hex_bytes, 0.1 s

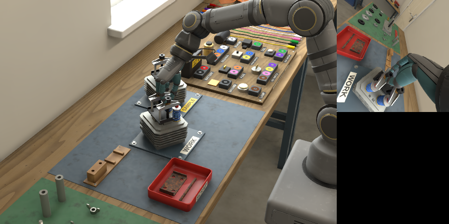R 11 733 1174, 0 100 0, -80 0 -60, 4, tips 12 27 104, 14 51 105, 6 37 58. Base. Camera 887, 1 55 83, 100 -2 0

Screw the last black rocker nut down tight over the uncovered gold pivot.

80080080080580CA59FFF800800800800800800800800800800800800
